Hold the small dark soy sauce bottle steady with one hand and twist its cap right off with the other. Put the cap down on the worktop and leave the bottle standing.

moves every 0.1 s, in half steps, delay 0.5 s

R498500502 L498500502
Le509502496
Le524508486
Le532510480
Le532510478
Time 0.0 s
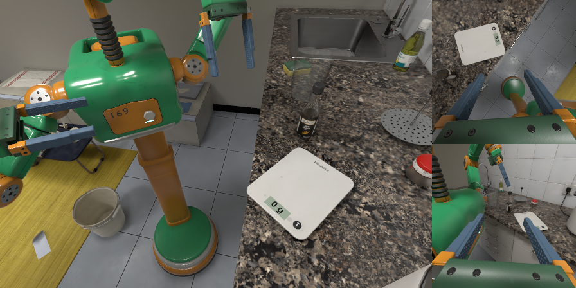C548 R436571332586517548547507412080e371607318 L504569365513590459413490451080e504548428

L502500500
L503502497498502498500
L506506488497506497500
L514510478494510493500
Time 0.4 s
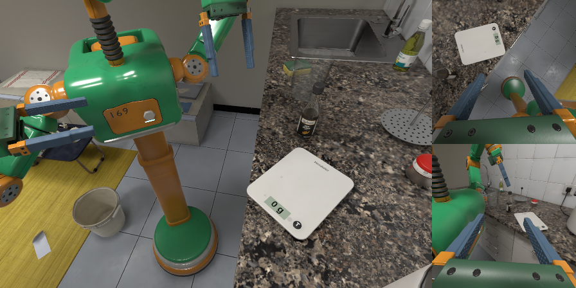C548 R435571332586517548547507412080e370607318 L504569365513590459413490451080e508549425

L523514466490516490500
L529518455485522489500
L532520450480524486500
L532520450476524485500
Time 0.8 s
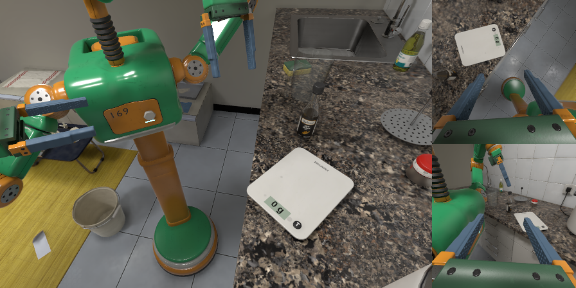C548 R436571332586517548547507412080e370607318 L505570363513590458412490453080e511550424

L536514461470520484500
L542508476465512483500
L538502494470504486500
L532498507479498488500
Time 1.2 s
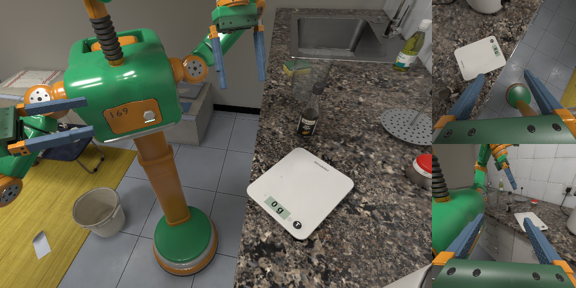C548 R436571332586517548547507412080e370607318 L511573354513584447406493467080e518557421

Re500500500 L530498516486494491500e515550466
Re500500500 L529500520488492494500e504538491
Re500500500 L529502528489488496500e495534513
L531502538491486496500e491532525
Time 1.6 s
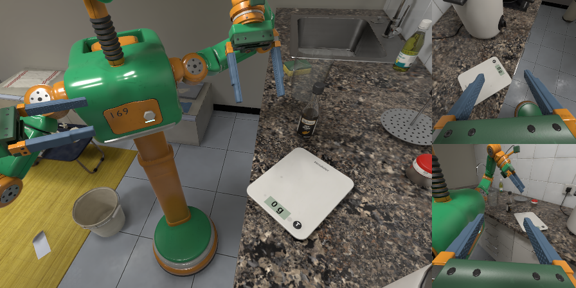C548 R436571332586517548547507412080e370607318 L520576348514569429403497478080e528576414

L534504542493486495500e486528536
L535506545493486495500e482532539
L538512559490482494500e474540541
L541516575490478494500e465548547
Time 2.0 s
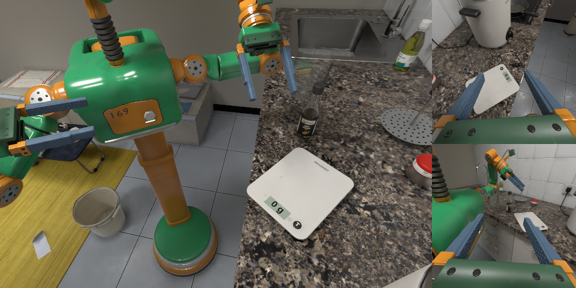C548 R436571332586517548547507412080e370607318 L526576352521560423404499473080e530586410

L541524583493476495500e456550551
L536528586493476495500e449552546
L528534588493476495500e442552542
L524538587495476495500e431550540
